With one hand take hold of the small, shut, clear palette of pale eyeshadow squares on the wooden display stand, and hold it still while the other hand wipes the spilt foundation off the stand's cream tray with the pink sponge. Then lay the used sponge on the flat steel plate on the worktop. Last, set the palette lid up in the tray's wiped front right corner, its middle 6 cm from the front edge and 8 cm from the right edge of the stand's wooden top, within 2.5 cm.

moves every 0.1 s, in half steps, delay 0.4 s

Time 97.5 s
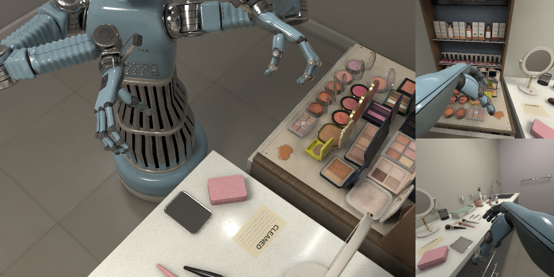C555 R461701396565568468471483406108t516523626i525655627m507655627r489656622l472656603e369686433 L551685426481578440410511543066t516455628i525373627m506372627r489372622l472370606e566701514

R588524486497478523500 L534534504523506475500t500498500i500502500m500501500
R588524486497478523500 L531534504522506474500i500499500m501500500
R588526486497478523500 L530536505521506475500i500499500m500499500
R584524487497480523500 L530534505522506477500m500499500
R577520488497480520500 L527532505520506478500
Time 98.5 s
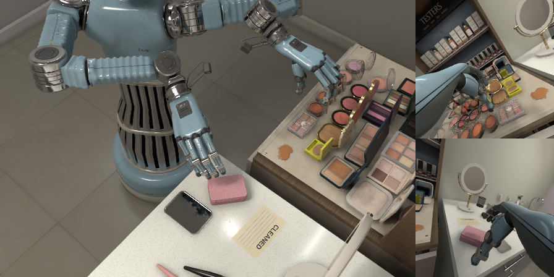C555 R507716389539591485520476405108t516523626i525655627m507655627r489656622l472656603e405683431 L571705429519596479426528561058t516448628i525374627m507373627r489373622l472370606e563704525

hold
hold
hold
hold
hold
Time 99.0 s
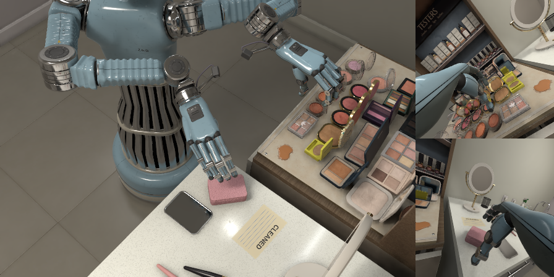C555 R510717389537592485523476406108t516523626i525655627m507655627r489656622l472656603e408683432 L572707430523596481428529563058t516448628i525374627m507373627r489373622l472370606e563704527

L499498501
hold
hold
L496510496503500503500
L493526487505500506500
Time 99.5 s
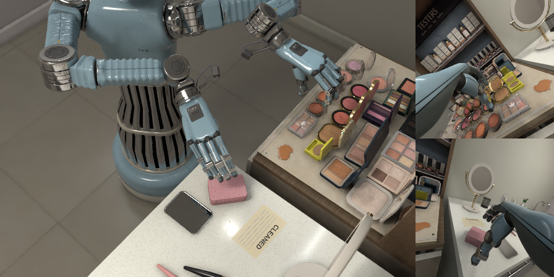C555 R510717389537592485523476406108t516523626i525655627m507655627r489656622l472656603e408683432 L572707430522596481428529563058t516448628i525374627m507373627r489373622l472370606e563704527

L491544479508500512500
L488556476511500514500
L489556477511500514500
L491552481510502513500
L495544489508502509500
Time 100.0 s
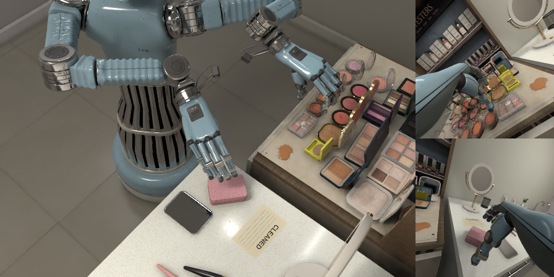C555 R510717389537592485523476406108t516523626i525655627m507655627r489656622l472656603e408683432 L570712427518597485426523564058t516448628i525374627m507373627r489373622l472370606e564703524

L499534499507500507500
L499524501
L499518501
hold
hold
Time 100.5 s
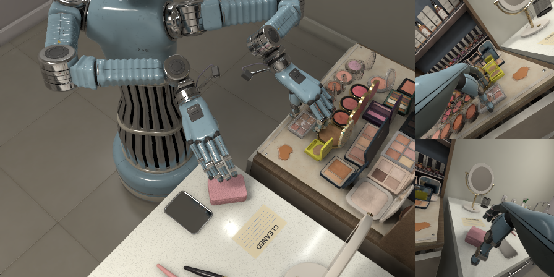C555 R510717389537592485523476406108t516523626i525655627m507655627r489656622l472656603e408683432 L568726423507600494425509566058t516448628i525374627m507373627r489373622l472370606e565702520

hold
hold
L501504501507500507500
L501500501514500515500
L499498501510500510500
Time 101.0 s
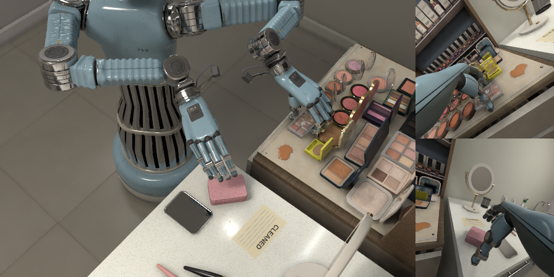C555 R510717389537592485523476406108t516523626i525655627m507655627r489656622l472656603e408683432 L568728423506600495425508566058t516448628i525374627m507373627r489373622l472370606e565702520

Le500490500
hold
hold
Lt501496500i500506500m500505500
L500498500t500501501i501506500m501506499
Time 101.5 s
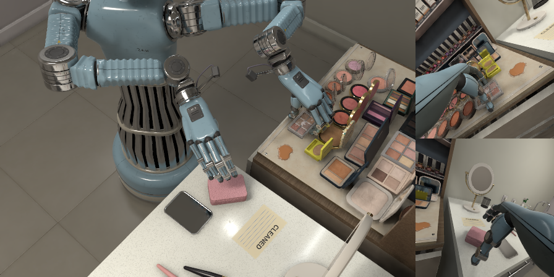C555 R510717389537592485523476406108t516523626i525655627m507655627r489656622l472656603e408683432 L568728424498600501425498566058t516448628i525374627m507373627r489373622l472370606e565700518

Lt501491500i501506500m501505500
Lt501491500i501506500m501504500
Lt501491500i501506500m501504500
Lt501491500
hold
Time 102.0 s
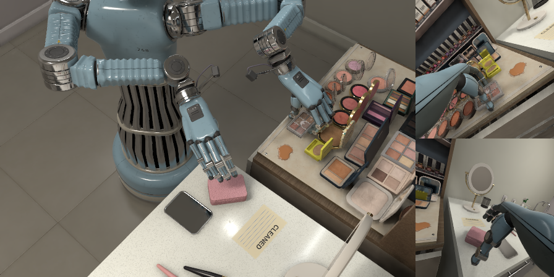C555 R510717389537592485523476406108t516523626i525655627m507655627r489656622l472656603e408683432 L568727424499600501425498566051t516446629i526379627m507378627r489373622l472370606e565700518

Lm500505500
hold
hold
Rt501508502i501511495m500509498r499508497l497504497
hold
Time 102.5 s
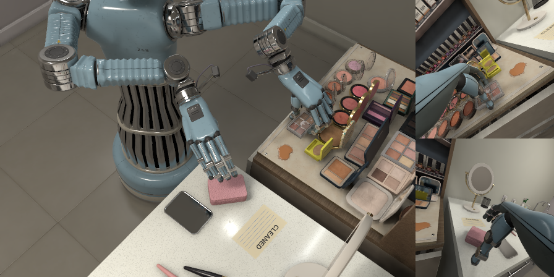C555 R510717389537592485523476406108t516523626i525655627m507655627r489656622l472656603e408683432 L568727424499600501425498566048t517443629i527379628m509378627r489373622l472370606e565700518

Rt502514503i501510495m500508498r499507497
Rt502514502i500506497m500505499r499505498l499503497
Rt502514502i500504498m500504500r499504499
Rt501514501m500504500r500504499l499503497
Rt501514501m500504500r500503500l499503497
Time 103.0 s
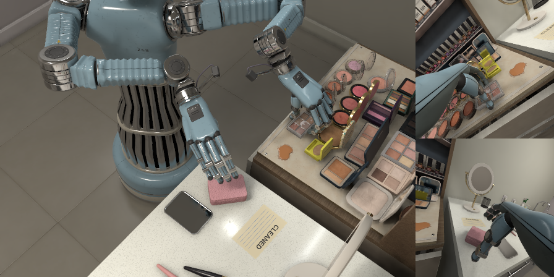C555 R510717389537592485523476406108t517530628i526665623m507663626r488663620l470658601e408683432 L568727424499600501425498566048t517443629i527379628m509378627r489373622l472370606e565700518

Rt502514500m500504500r500503499l499503497
Rt502513500m500504500
Rt501511499l500502498
Rt501507499r500501500
Rt500502500
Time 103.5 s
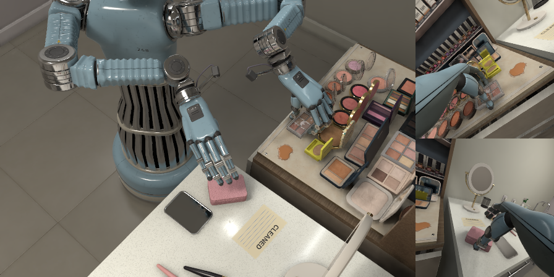C555 R510717389537592485523476406099t520555631i526670620m507671625r487670618l469661598e408683432 L568727424499600501425498566048t517443629i527379628m509378627r489373622l472370606e565700518

Rt500499500 L499496501
R499504496t500497501 L499484501499500499500
R499510490503500500500t500501500 L497466500495500494500
R502520484507498499500t500501500 L496444501488500487500
R501526480507498499500t500499500 L496428504484502480500
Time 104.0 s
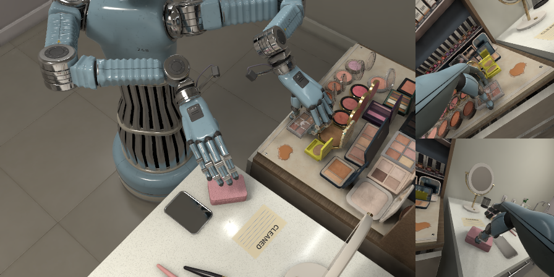C555 R510717389537592485523476406090t521565630i526670620m507674625r487672617l469663596e408683432 L568727424499600501425498566048t517443629i527379628m509378627r489373622l472370606e565700518

R499530479507500499500t500499500 L500434508481510480500
R502534482506500497500 L505446511479518481500
R503534489504500499500t500498501 L511462514482524484500e487542556
R500530494 L512476516485528487500e481550565
R499528499t499500500 L514484517485530490500e476556562
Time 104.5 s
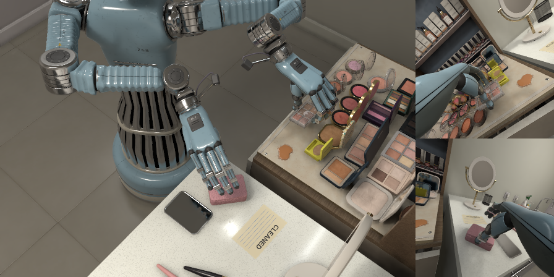C555 R510723384538592491523481405092t521563630i526670620m507674625r487672618l469663596e408687431 L568712424512599489428516567048t517443629i527379628m509378628r489373622l472370606e565702520

R499526501t501507499 L514488515486528491500
R499520501t501508499 L511494512490522493500
R499516501t501504499 L505496509493514496500
Rt500499500 L501496504496506498500
Rt499495501
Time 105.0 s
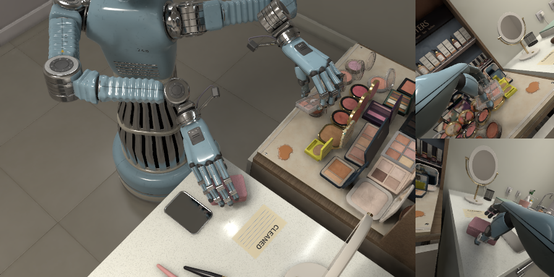C555 R511732382538592493523483404092t521564630i526670620m507674625r487672618l469663596e408692430 L572705427518594470451535580048t517443629i527379628m509378628r489373622l472370606e559715535

Rt499494501
hold
Rt500501500
Rt500501500
Rt502517496i499489506m500492503r502492504l503495505
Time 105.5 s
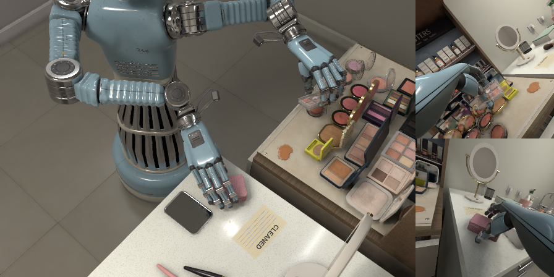C555 R511734382538592493523483404091t521564630i526670620m507674625r487672618l469663596e408694430 L573705428518592466457539581048t517443629i527379628m509378628r489373622l472370606e557719538

Rt502518496
R500500500t502518495i499490505m500493502r501493503l503495505
Rt503517493i500493502m500495500r500495501l501497503
Rt503517492m500496500r500496501
Rt502514493m500496500r500496501
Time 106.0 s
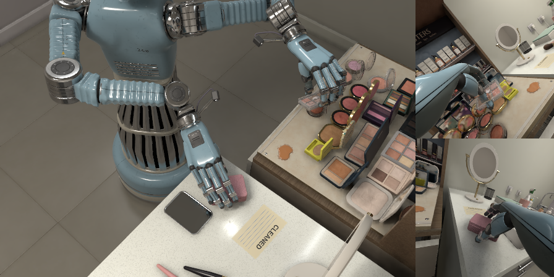C555 R511734382538592493523483404072t522576628i525662625m507668627r489665621l471659600e408693430 L573705428518592466457539581048t517443629i527379628m509378628r489373622l472370606e557718538

Rt501507497m500496500r500496501
Rt500503499m500496500r500496500
Rt500501500m500496500
Rt500501500m500496500
Rt499500500
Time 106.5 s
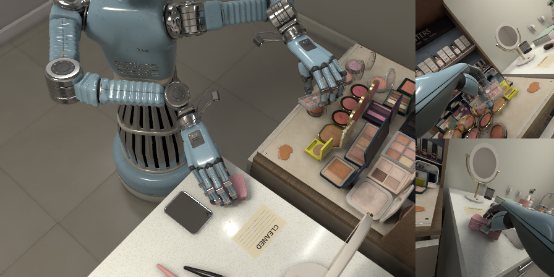C555 R511734382538592493523483404047t525595620i525657626m507661628r489659622l472656603e408694430 L573705428518592466457539581048t517443629i527379628m509378628r489373622l472370606e557718538

Rt500502499
Rt500503498m500498500
R499498501t500503499
R499486501t500502499
R500470500t500501500
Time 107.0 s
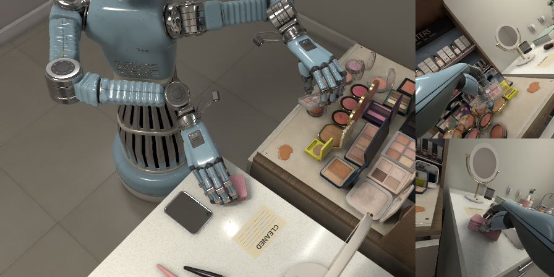C555 R511734382538592492523482404047t525593621i525657626m507657627r489657622l472656603e408694430 L573705428518592466457539581048t517443629i527379628m509378628r489373622l472370606e557718538

R501448501500498500500
R505432506500494500500t500502499
R521444516499484501500t500504498
R537472525497472503500
R547492530496468501500
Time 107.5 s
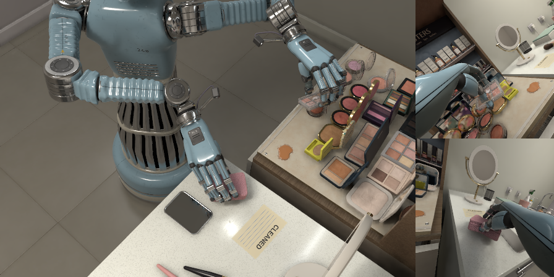C555 R511729382538592493523483404046t525594621i525657626m506656627r489657622l472656603e408692430 L573705428518592466457539581048t517443629i527379628m509378628r489373622l472370606e557719538

R549500531497466500500
R549502531499466501500
R547500530499468501500
R547502533496468501500
R546504531496466501500
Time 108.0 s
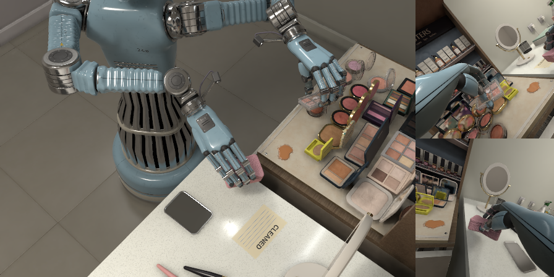C555 R521720389538593501547481414045t525595621i525657626m506656627r489657622l472656603e410686432 L573705428518592466457539581048t517443629i527379628m509378628r489373622l472370606e557719538

R547504530499466501500
R547500530499468501500
R547502530496468501500
R544506530496470501500
R532518522497478500500
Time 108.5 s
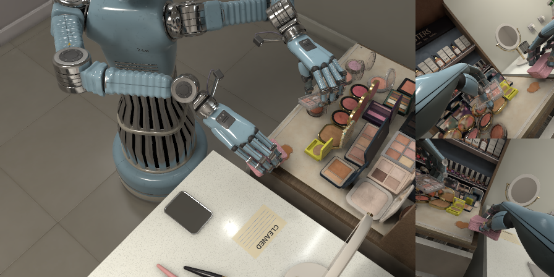C555 R535721398533594510573481434045t525595620i525657626m506656627r489657622l472656603e417687433 L573705428518592466457539581048t517443629i527379628m509378628r489373622l472370606e557718538

R519530512499486499500e520520506
R508532506e511508503
R503528503500498500500e503504503
R499518501
R499510501r500499501
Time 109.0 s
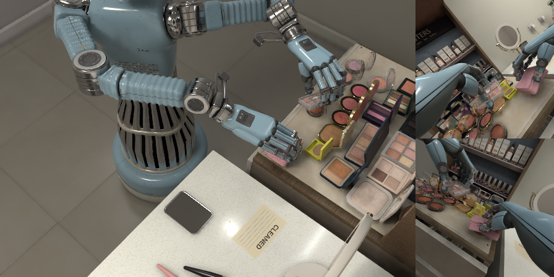C555 R545724405529594516586481453045t525595620i525657626m506656627r489657622l472656603e426692436 L573705428518592466457539581048t517443629i527379628m509378628r489373622l472370606e557718538

R499508501 L500500500
hold
hold
hold
hold
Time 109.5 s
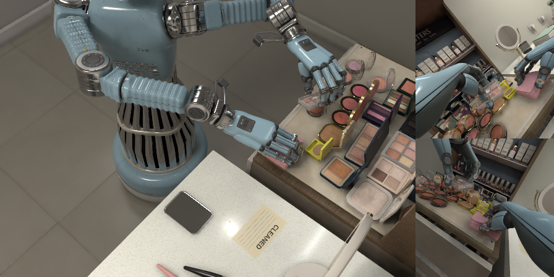C555 R545728405530594516587480455045t525595620i525657626m506657627r489657622l472656603e427693436 L573705428518592466457539581048t517443629i527379628m509378628r489373622l472370606e557718538

hold
hold
Re501516499
Re501526499
R496504498
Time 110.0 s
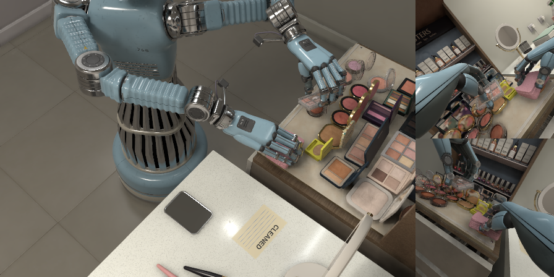C555 R545728405530594516587480455045t525595620i525657626m506657627r489657622l472656603e427693436 L573705428518592466457539581048t517443629i527379628m509378628r489373622l472370606e557718538

R492502497
R492502500
R497504508e497486500
R506504521e501474504
R515504533e508468509
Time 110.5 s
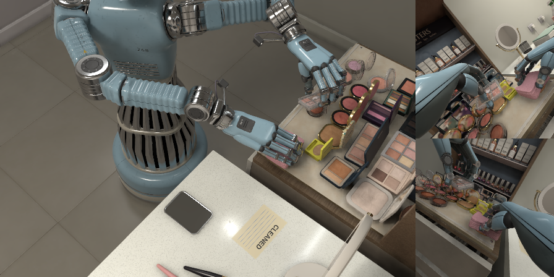C555 R545728405530594516587480455045t525595620i525657626m507657627r489657622l472656603e426696436 L573705428518592466457539581048t517443629i527379628m509378628r489373622l472370606e557718538

R519504526500500503500
R518504508
R503504486e511522503
R487504466e497530497
R475506468
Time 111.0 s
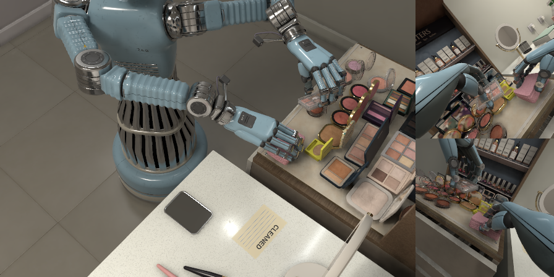C555 R547728409530594515587480454045t525595620i525658626m506657627r488657622l472656603e428691437 L573705428518592466457539581048t517443629i527379628m509378628r489373622l472370606e557718538

R468504486
R480502514
R502504542
R523504547
R536504532
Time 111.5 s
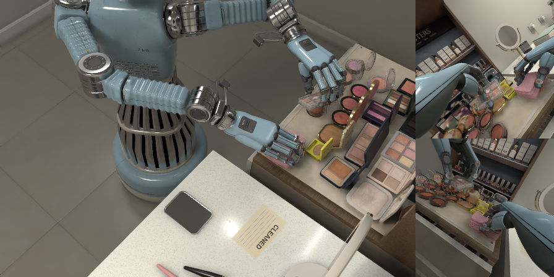C555 R545728405530594516587480455045t525595620i525658626m507657627r489657622l472656603e426695436 L573705428518592466457539581048t517443629i527379628m509378628r489373622l472370606e557718538

R527504502e529524514
R501504472e511536503 L500500500
R477504455
R465504454
R468504481 L499498501
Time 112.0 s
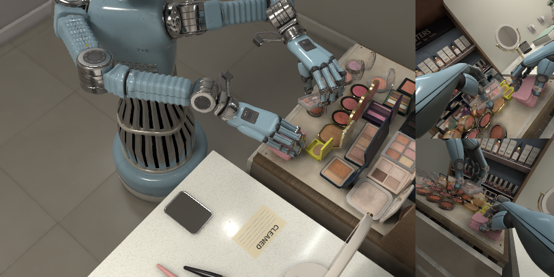C555 R549728411530594515587480454045t525595620i525658626m506657627r488657622l472656603e429693437 L573705428518592466457539581048t517443629i527379628m509378628r489373622l472370606e557718538

R480504516 L499498501
R503504541
R525504550
R530504532
R520504503 L500500500
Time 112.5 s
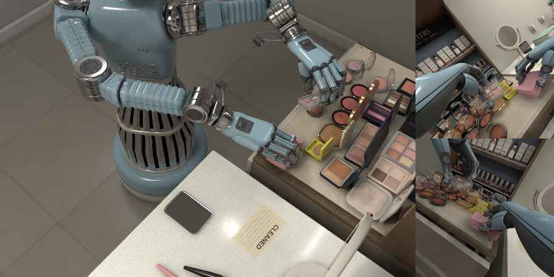C555 R544728406530594515587480455045t525595620i525658626m507657627r489657622l472656603e424696435 L573705428518592466457539581048t517443629i527379628m509378628r489373622l472370606e557718538

R501504472
R487504452
R474504458
R465504483 L500498500
R477502513
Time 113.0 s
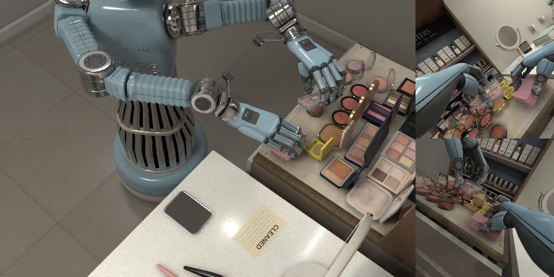C555 R548728409530594516587480455045t525595620i525658626m507657627r489657622l472656603e429695437 L572705428518592466457539581048t517443629i527379628m509378628r489373622l472370606e557718538

R502504542
R524504549
R537504534
R527504502
R502504470e515500508 L500500500
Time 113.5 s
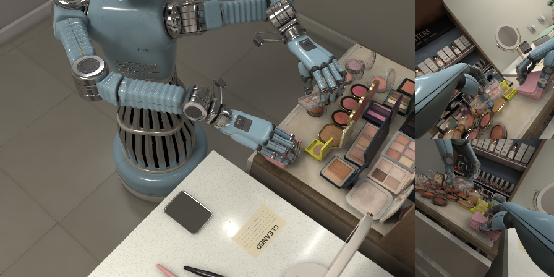C555 R544728408530594515587480454045t525595620i525658626m506657627r488657622l472656603e424695435 L572705428518592466457539581048t517443629i527379628m509378628r489373622l472370606e558718538

R477504455e496496496
R463502455
R467502479
R481504518 L499500501
R503504541
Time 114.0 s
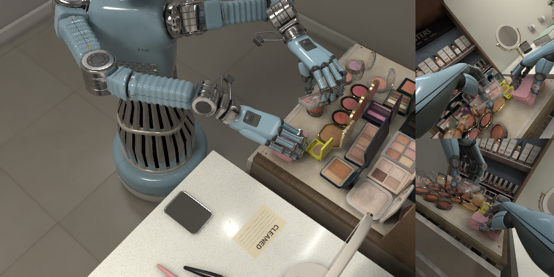C555 R549728408530594516587480455045t525595620i525658626m507657627r489657622l472656603e430694438 L573705428518592466456539581048t517443629i527379628m509378628r489373622l472370606e557718538

R525504550 L500498503
R532504533
R518504502 L500500500
R501504472
R486504450e503516500
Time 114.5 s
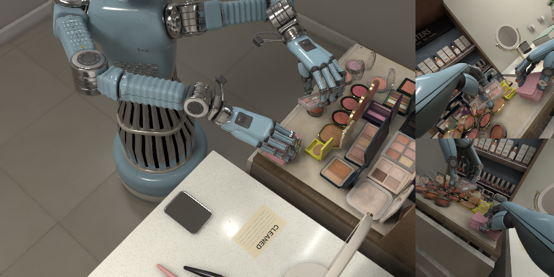C555 R546728410530594515587480454045t525595620i525658626m506657627r488657622l472656603e426690436 L572705428518592466457539581048t517443629i527379628m509378628r489373622l472370606e557719538

R477504461
R472504488 L500498500
R479504504
hold
R496504501
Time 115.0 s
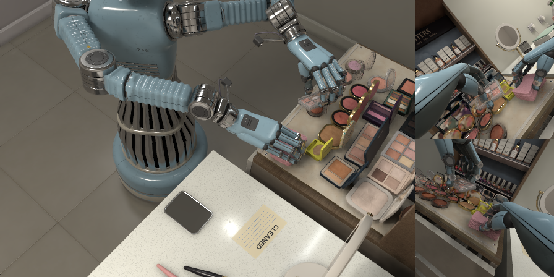C555 R547728405530594516587480455045t525595620i525658626m507657627r489657622l472656603e429693437 L573705428518592466456539581048t517443629i527379628m509378628r489373622l472370606e558719538

hold
hold
hold
R497504500
hold
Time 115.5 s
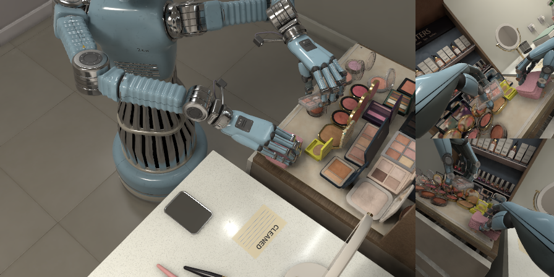C555 R544728405530594515587480455045t525595620i525658626m507657627r489657622l472656603e425691436 L573705428518592466457539581048t517443629i527379628m509378628r489373622l472370606e558719538

hold
R493498504
R491492511
R491494522
R491498531
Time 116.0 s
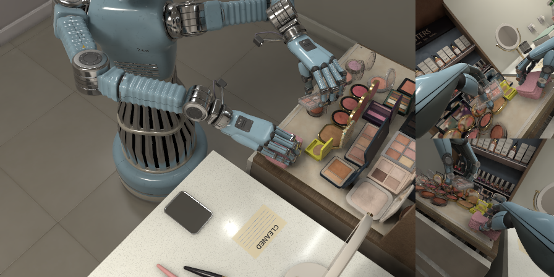C555 R544728405530594515587480455045t525595620i525658626m507657627r489657622l472656603e425692436 L573705428518592466457539581048t517443629i527379628m509378628r489373622l472370606e558719538

R496506528
R502512517
R490510493
R479508478
R499506501t500502499 L497500500
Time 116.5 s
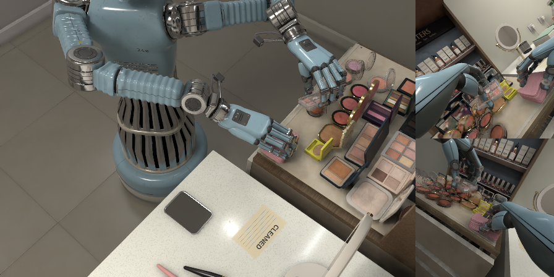C555 R542728410530594515587480454045t525595620i525658626m506657627r488657622l472656603e422686435 L573705428518592466457539581048t517443629i527379628m509378628r489373622l472370606e557719538

R520504527
R504504507
R481504477
R495504491
R519504523e522484512
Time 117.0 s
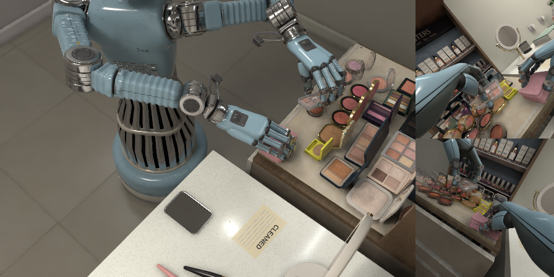C555 R543728411530594515587480454045t525595620i525658626m506657627r488657622l472656603e423686435 L572705428518592466457539581048t517443629i527379628m509378628r489373622l472370606e557719538

R505504506 L501498501
R481504477
R495504491
R522504520
R510504505 L501500501
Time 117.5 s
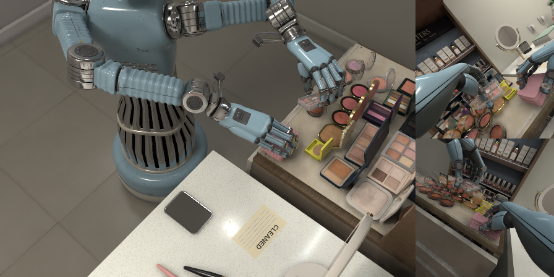C555 R543728411530594515587480454045t525595620i525658626m506657627r488657622l472656603e423686436 L573705428518592466457539581048t517443629i527379628m509378628r489373622l472370606e558718538

R487504474
R498504483 L496498498
R521502508
R514504498 L501500501
R492504474
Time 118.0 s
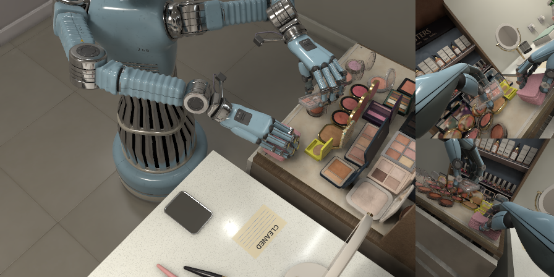C555 R542729409530594516587480455045t525595620i525658626m507657627r489657622l472656603e423688435 L573705428518592466457539581048t517443629i527379628m509378628r489373622l472370606e557719538

R487504474 L499500499
hold
L500498500
hold
hold
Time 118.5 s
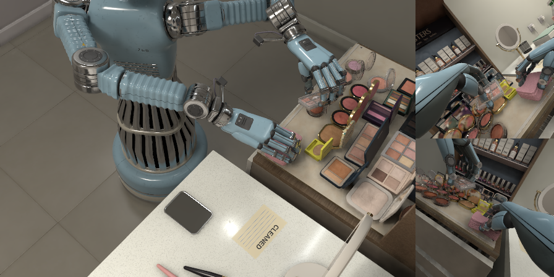C555 R543728406530594516587480455045t525595620i525658626m507657627r489657622l472656603e425691436 L573705428518592466457539581048t517443629i527379628m509378628r489373622l472370606e557719538

hold
hold
hold
R497486494
R493470490501502501500
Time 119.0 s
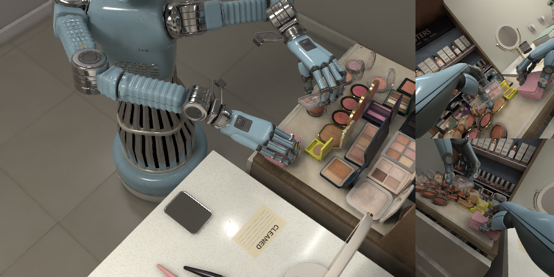C555 R543729405530594516587480455045t525595620i525658626m507657627r489657622l472656603e425691436 L573705428518592466457539581048t517443629i527379628m509378628r489373622l472370606e558719538

R478464482500512500500
R463466475500522500500
R454478472500528500500
R453494470501534501500
R451500472501536501500 L500500500
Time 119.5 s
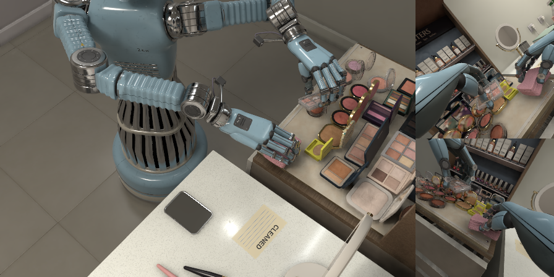C555 R541724403530594515585481451045t525595620i525657626m507657627r488657622l472656603e423686435 L573705428518592466457539581048t517443629i527379628m509378628r489373622l472370606e558719538

R450500470500536500500
R450500470500534500500 L497498500
R453498470500534500500
R453498470500536500500
R453500470501536501500
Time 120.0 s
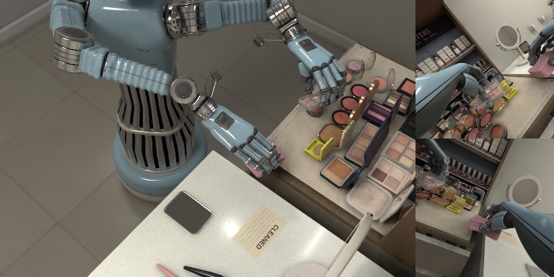C555 R528721394533594504566481427045t525595620i525657626m506657627r488657622l472656603e416672437 L573705428518592466457539581048t517443629i527379628m509378628r489373622l472370606e557719538

R453500470501534501500
R453500470500534500500
R451500469500536500500
R453502470501536501500
R454502472501534501500
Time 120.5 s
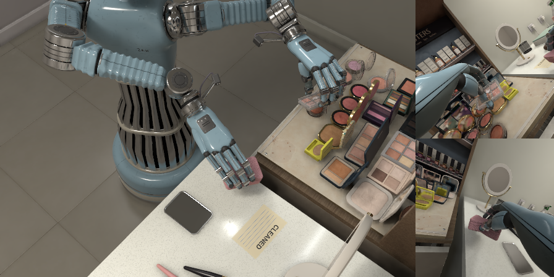C555 R515721385533594493538481410045t525595620i525657626m506657627r488657622l472656603e412670437 L573705428518592466457539581048t517443629i527379628m509378628r489373622l472370606e558719538

R453500470500534500500
R451500469500534500500
R453502470501534501500
R457512472501534501500
R463526475499530501500
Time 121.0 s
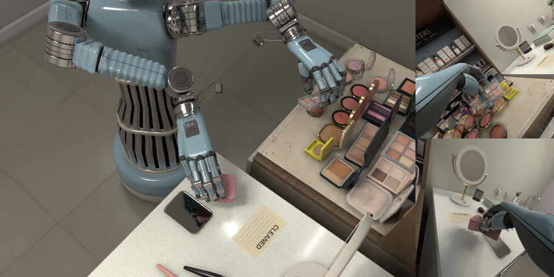C555 R503721377530594484509481402045t525595620i525657626m506657627r488657622l472656603e413669437 L573705428518592466457539581048t517443629i527379628m509378628r489373622l472370606e558719538

R475544485499518501500
R490554495
R497546500500502500500
R499528501
R499514501
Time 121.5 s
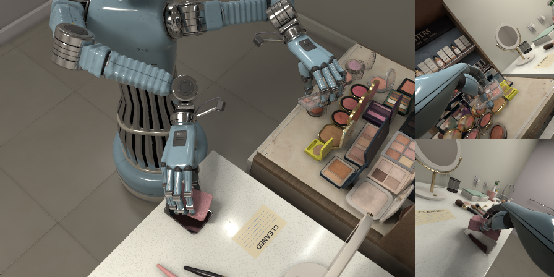C555 R491727368523594476478481404045t525595620i525657626m506657627r488657622l472656603e418673437 L573705428518592466457539581048t517443629i527379628m509378628r489373622l472370606e558719538

hold
hold
hold
Rt499493503i500511495m500509498r498509496l497503497
hold
